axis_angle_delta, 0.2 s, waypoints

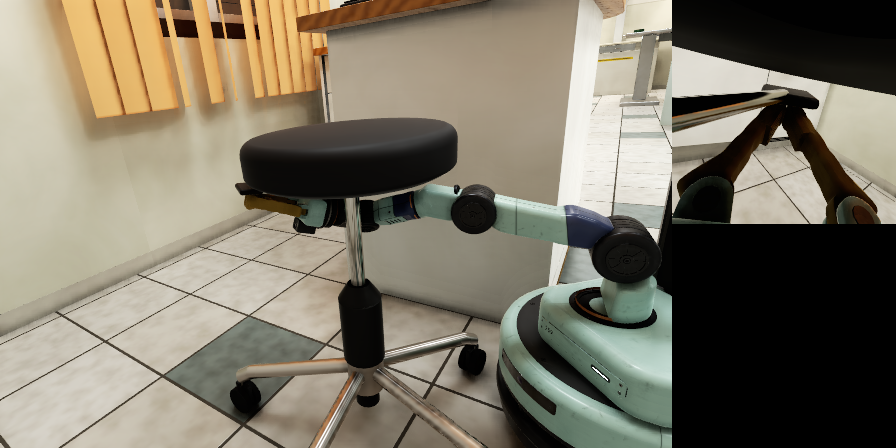R 608 -198 486, 92 19 34, 20 -98 0, 0. Camera 565 465 667, -14 -93 -35, -98 18 -9

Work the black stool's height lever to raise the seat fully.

position: -0.1 0.0 0.0; rotation: 0.25 -0.96 -0.08 0.4
